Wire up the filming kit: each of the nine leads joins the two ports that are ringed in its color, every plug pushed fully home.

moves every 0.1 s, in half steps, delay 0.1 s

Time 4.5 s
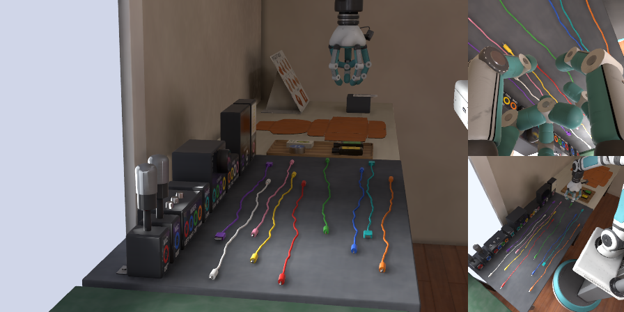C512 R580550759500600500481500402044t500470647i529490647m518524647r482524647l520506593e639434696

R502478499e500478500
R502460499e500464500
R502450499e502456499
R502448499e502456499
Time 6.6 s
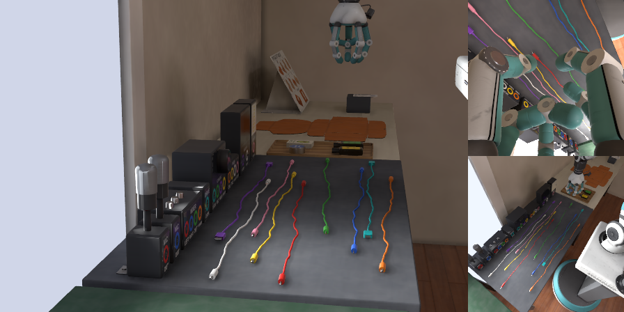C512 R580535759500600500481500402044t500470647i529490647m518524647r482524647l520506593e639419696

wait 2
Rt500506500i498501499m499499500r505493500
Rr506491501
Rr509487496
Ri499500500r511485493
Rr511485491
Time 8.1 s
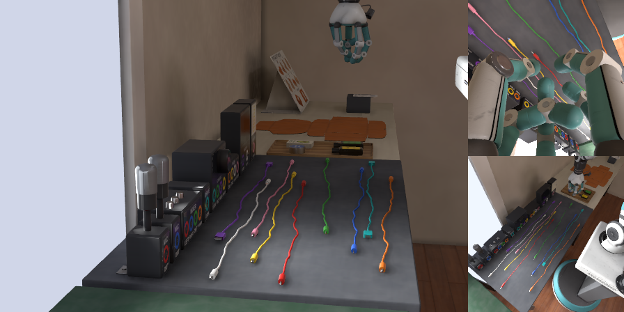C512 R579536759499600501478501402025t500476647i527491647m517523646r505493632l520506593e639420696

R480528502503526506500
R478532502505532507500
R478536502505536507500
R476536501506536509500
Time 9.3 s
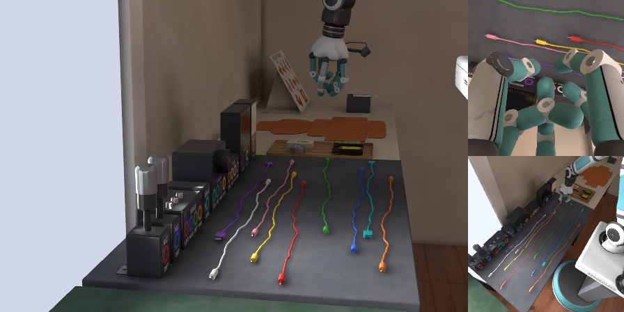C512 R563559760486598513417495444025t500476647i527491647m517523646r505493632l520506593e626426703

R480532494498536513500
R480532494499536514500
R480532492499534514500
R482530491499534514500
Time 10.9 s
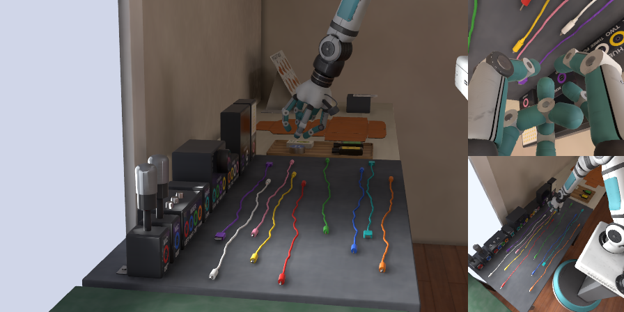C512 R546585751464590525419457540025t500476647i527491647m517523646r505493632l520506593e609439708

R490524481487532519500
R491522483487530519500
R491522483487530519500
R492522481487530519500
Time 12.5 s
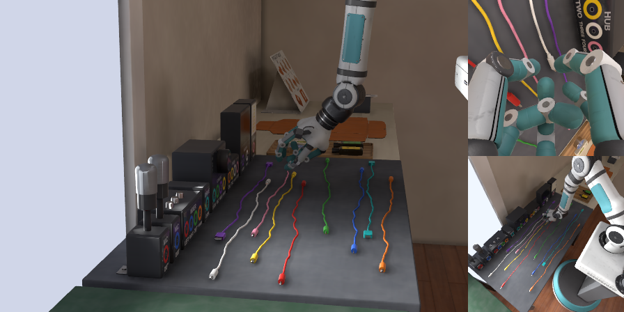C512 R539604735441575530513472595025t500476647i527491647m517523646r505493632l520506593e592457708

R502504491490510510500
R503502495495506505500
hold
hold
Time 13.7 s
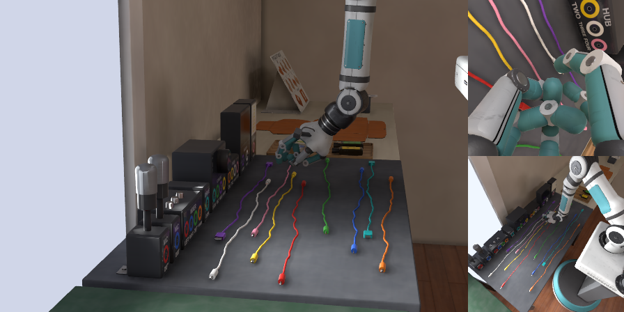C512 R539605733439573530521479595021t500509631i527491647m517523646r515489615l521507589e591458708

Rt500519471r498493488
Rt500518473r498493487
Rt500518474r498493487
Rr498492486
Rt500518473r498492486
R503498504t500517471r498492485
R504496522500498500500t500517472
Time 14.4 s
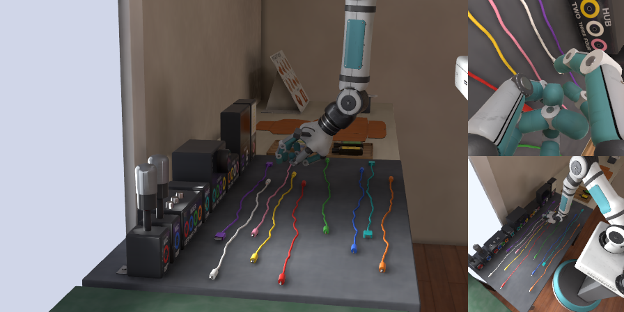C512 R539605733439573530521479596022t500511628i527491647m517523646r514491609l521508585e591458708

R506492542500496498500t500517475r498492485
R507488568499492496500
R509486590497490496500
R511486602497488496500t500516474r498493485
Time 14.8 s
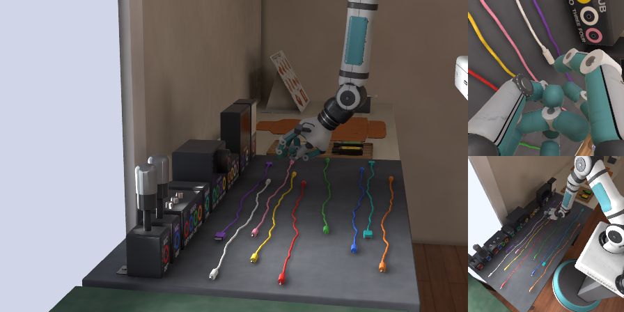C512 R540603746439575526515479597023t500512628i527491647m517523646r514491608l521508584e598457717

R512486606497488494500
R510488608499488494500t500516473
R510490608499488494500t500516473
R511494604499488494500t500516476r498492487
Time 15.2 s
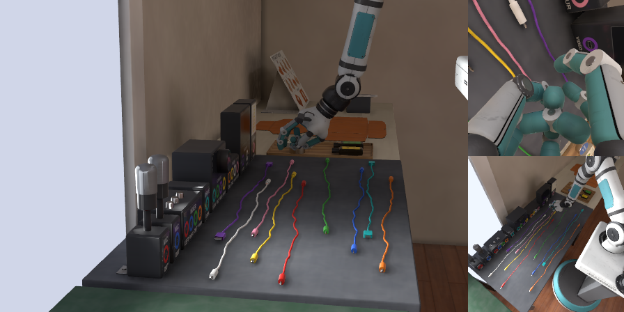C512 R542601767440577520507480598023t500512626i527491647m517523646r515491606l521508582e605457727

R511496600499488494500
R510498598499488496500
R510500594499490496500t500515475
R509500578499492496500t500515474
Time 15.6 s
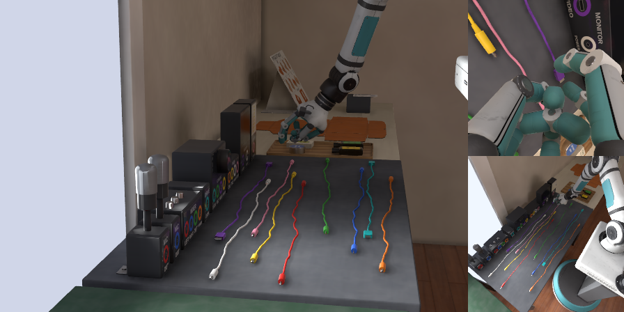C512 R544601791441580513497482598023t500513627i527491647m517523646r515491606l521508582e613465739

R506498556499494496500t500515473
R506498529500496498500
R503498507t500516476
hold
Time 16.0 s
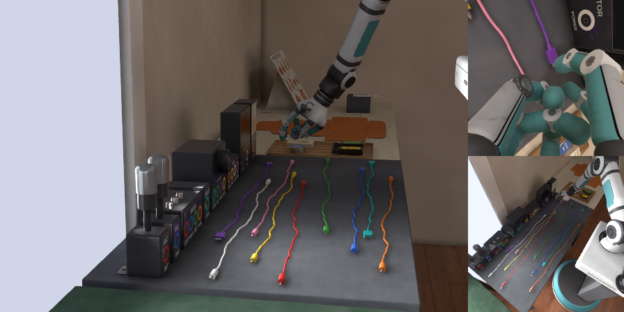C512 R545601800442581511493482598023t500512626i527491647m517523646r515490605l522508582e615469742

R500496498502500500500
Rt500515475
Rt500515474
R491508494500498502500
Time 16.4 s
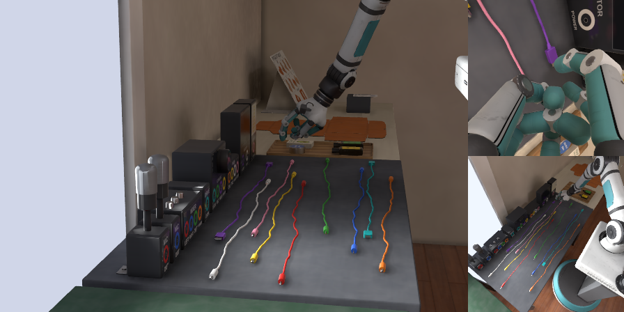C512 R545601800442581511493482598024t500513626i527491647m517523646r515490605l522508581e615469742

R474522491500496502500t500515474
R459536487500494502500t500515476
R448546485500494502500
R450548485501494504500
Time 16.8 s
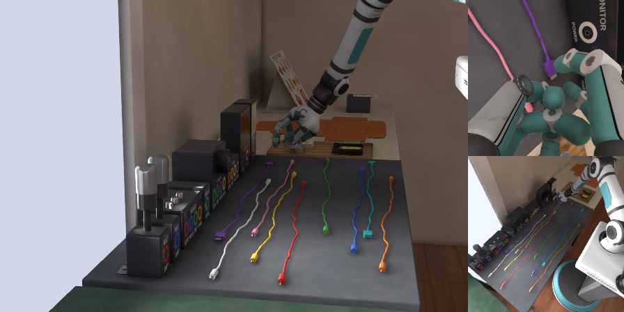C512 R536609798441580509490482598024t500513626i527491647m517523646r515490605l522508581e610477742

R455544486501494504500t500515475
R468540490t500515474
R476536492500498502500
R487532494
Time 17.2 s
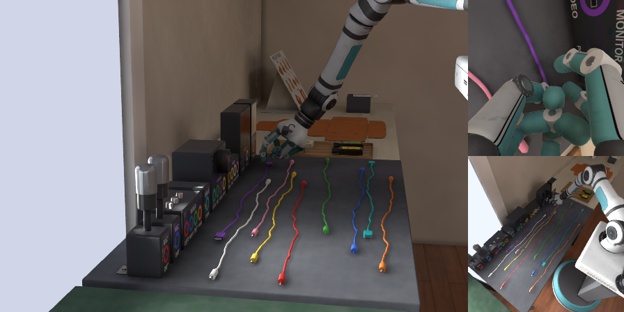C512 R528618795439579507487481597024t500513625i527491647m517523646r515490605l522508581e605488742

R497530496t500515476
R516518497
R530504496
R538498495t500515475
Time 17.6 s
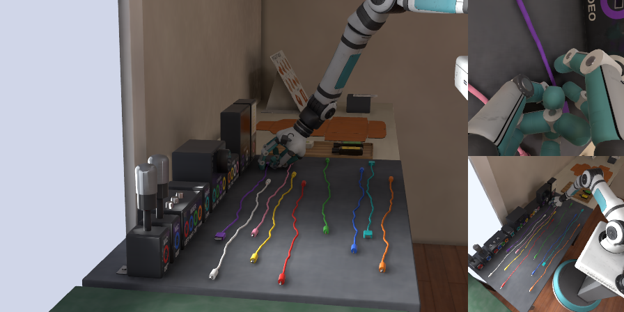C512 R530623795439579507487481597024t500513626i527491647m517523647r515490605l522508581e606491743

R537498493t500515474
R524492496
R506484499
R496478499t500515476
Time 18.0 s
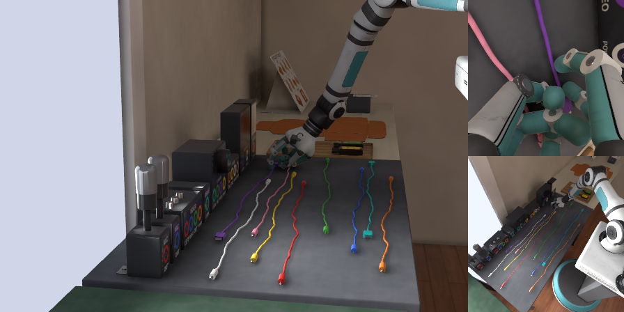C512 R535622795439579507487481597024t500513625i527491647m517523647r515490604l522508581e608488744

R493476497
R496482499
hold
R502496498t500515474
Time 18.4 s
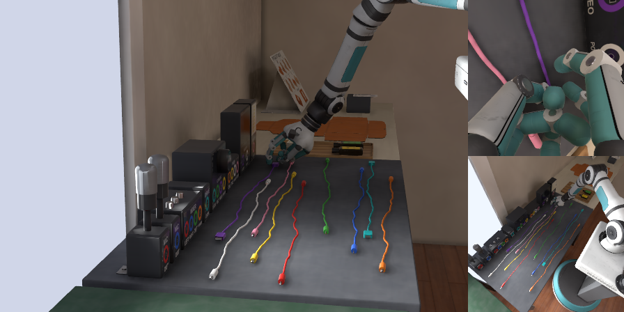C512 R534619795439579507487481597024t500513626i527491647m517523647r515490604l522508581e608486743

hold
R502496498
R504482497t500515476
R507466497500504502500t500515477
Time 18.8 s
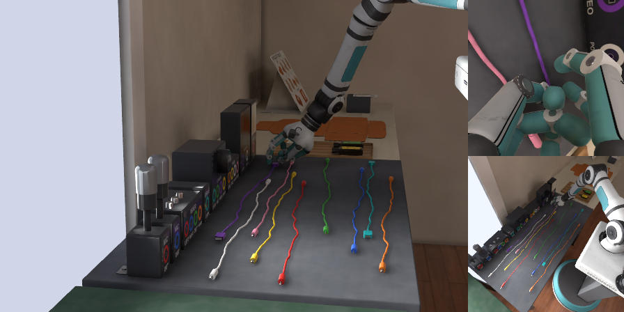C512 R534617794439579507487481597025t500513625i527491647m517523647r515490604l522508581e608484743

R516460497502516502500
R525468493500526502500t500515476
R531474490500532500500t500515475
R533478490500534500500t500514474
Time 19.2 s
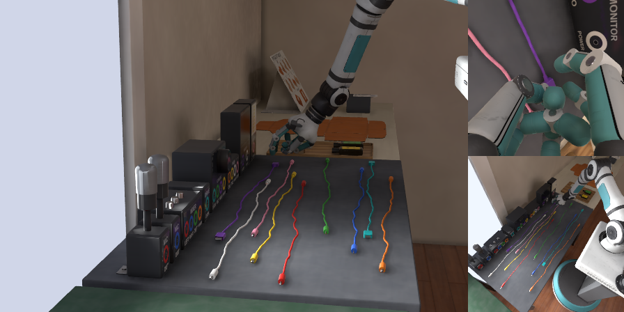C512 R539610794440578518504481598025t500514626i527491647m517523647r515490604l522508581e609474740

R527482491500534502500
R519486492502536502500t500514477
R507488497502536502500
R500492498500536500500
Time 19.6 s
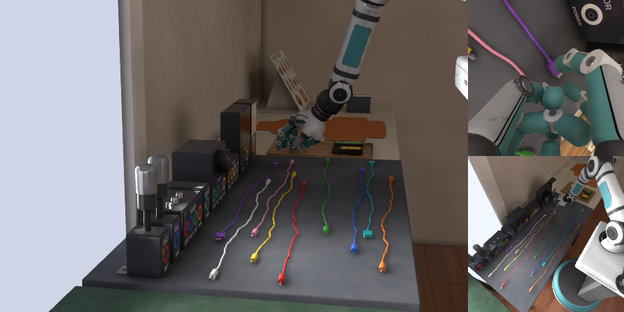C512 R543607793446577533529480594025t500514625i527491647m517523647r515490604l522508580e607468736

R490494502500534500500t500514476
R482498501500534502500t500514475
R478500502502532502500
R478500504502530502500
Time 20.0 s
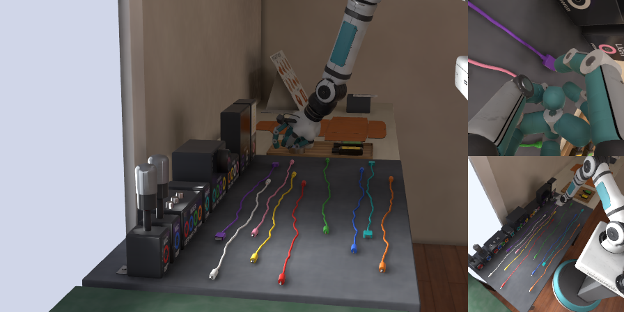C512 R540607794454577544549481585025t500514625i527491647m517523647r516489604l522508580e603468733

R480500504502526502500t500514477
R486500503500522500500
R492500501500514500500
R498498500t500514476
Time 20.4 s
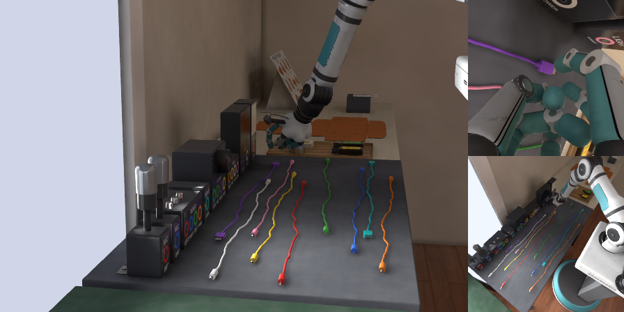C512 R536608795463577552563480575025t500514625i527491647m517523647r516489604l522508580e598471729

Rt500514475
hold
hold
Rt500484517i508498500m505506500r493499511
Rt500481511
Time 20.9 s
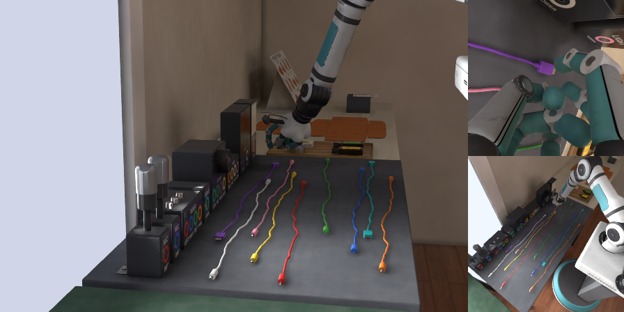C512 R536608795463577553564480574025t500512627i529491647m518524647r515489606l522508581e598471728

Rt500481510i506498500r493500511
Rt500482506r497501509
Rt500485506r498502508
Rr499502507
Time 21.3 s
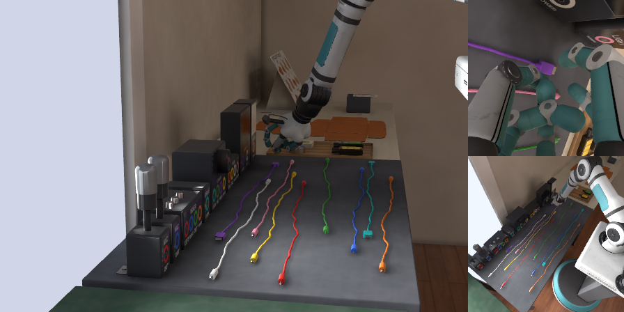C512 R536608795463577553564480574024t500490639i534489647m522529647r508489620l521507591e598471728

Rt500492503r498502507
Rt500492505r498502507
Rr498502506
hold
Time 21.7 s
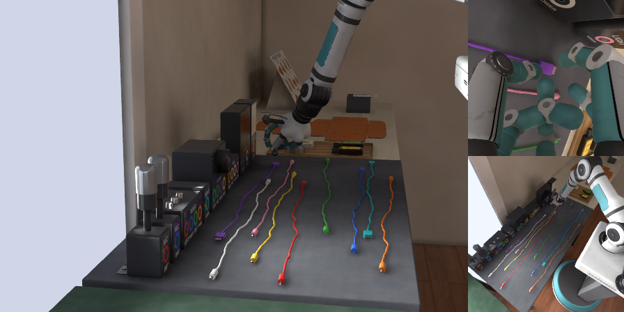C512 R536608795463577553564480574030t500477646i535489647m522529647r505492630l520506593e598471728

hold
hold
Rt500518498r505493488
Rt500527488r508490485
Rt500533476r507491485
